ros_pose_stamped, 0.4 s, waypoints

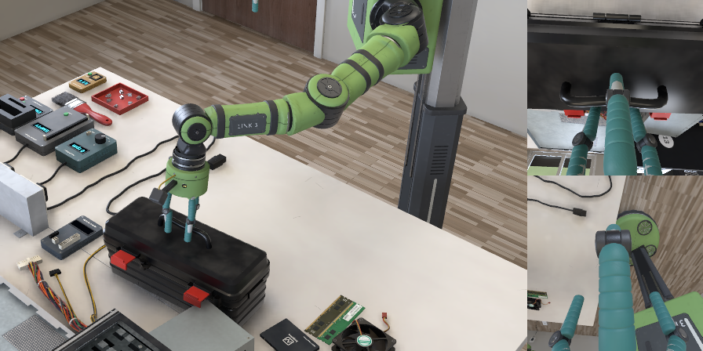R 385 -12 1142, 0 0 -100, 0 -100 0, 102. L 568 550 904, 11 13 -98, -98 16 -9, 43. Camera 549 1862 1960, -9 -81 -58, -100 9 2
right_pose: {position: {x: 0.3848, y: -0.0119, z: 1.1422}, orientation: {x: -1.000, y: 0.000, z: 0.000, w: 0.001}}
right_gripper: {position: 0.1019}
left_pose: {position: {x: 0.5680, y: 0.5505, z: 0.9043}, orientation: {x: -0.649, y: 0.756, z: 0.015, w: 0.086}}
left_gripper: {position: 0.0433}

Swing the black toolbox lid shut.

right_pose: {position: {x: 0.3847, y: -0.0118, z: 1.1422}, orientation: {x: -1.000, y: 0.000, z: 0.000, w: 0.001}}
right_gripper: {position: 0.1020}
left_pose: {position: {x: 0.5629, y: 0.5436, z: 0.9523}, orientation: {x: -0.649, y: 0.756, z: 0.015, w: 0.086}}
left_gripper: {position: 0.0663}
